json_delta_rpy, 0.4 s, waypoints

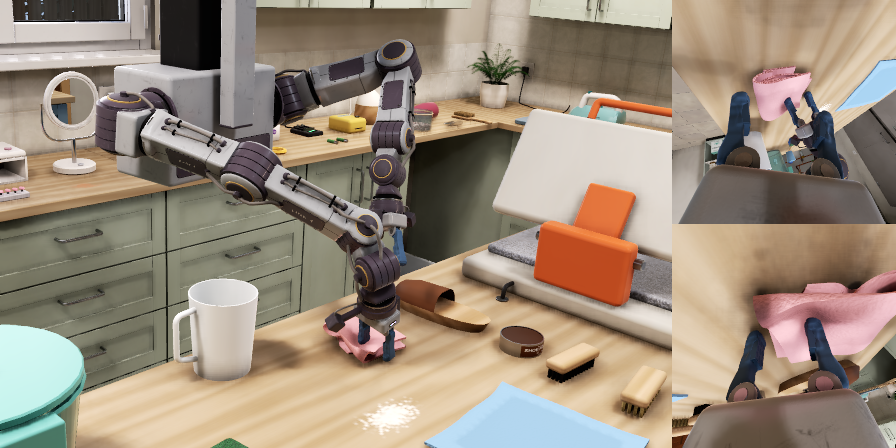R 477 -21 23, -13 31 -94, -98 12 18, 45. L 399 115 125, 29 -37 -89, 90 -21 38, 72. Base. Camera 1154 -1129 671, -55 78 -31, 80 59 6

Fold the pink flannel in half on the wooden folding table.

{"right": {"position": {"x": -8.5, "y": 1.4, "z": 0.3}, "rotation": {"roll": 0.2, "pitch": -0.4, "yaw": 0.0}, "grip": 0.20}, "left": {"position": {"x": -0.4, "y": 0.3, "z": -0.1}}, "base": {"forward": 0.1, "left": -0.2, "turn_left": 0.0}}
